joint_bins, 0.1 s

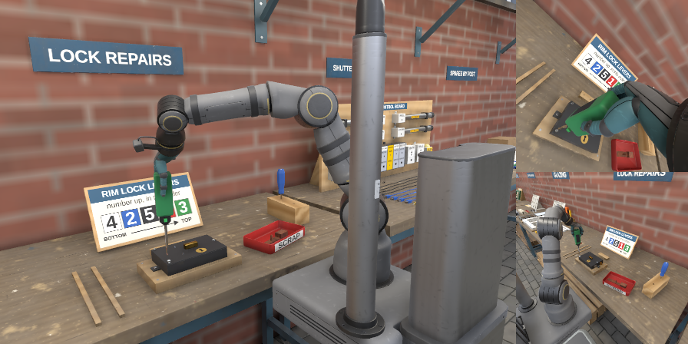R joints -40 18 20 80 -42 73 78, 403 344 1140, -1 0 -100, 98 -18 -1, 36, tips 21 12 105, 19 62 105, 4 60 105. Torso joints 573. Base. Camera -431 655 1352, 79 -57 -20, -59 -81 -3

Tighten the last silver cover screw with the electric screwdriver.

128 128 128 128 128 128 128 66 128 128 128 128 128 128 128 128 128 128 128 128 128
